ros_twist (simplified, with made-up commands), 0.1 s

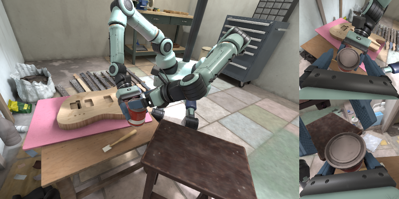R 420 -180 155, 53 62 -57, 76 -65 0, 78. L 424 -170 235, -28 -77 -57, -94 34 0, 94. Camera 878 -61 546, -83 -13 -55, -23 97 11

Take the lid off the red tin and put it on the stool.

right_twist: {linear: {x: 0.000, y: 0.000, z: 0.000}, angular: {x: 0.00, y: 0.00, z: 0.00}}
right_gripper: {position: 0.068}
left_twist: {linear: {x: -0.012, y: -0.017, z: -0.023}, angular: {x: 0.00, y: 0.00, z: 0.00}}
left_gripper: {position: 0.094}
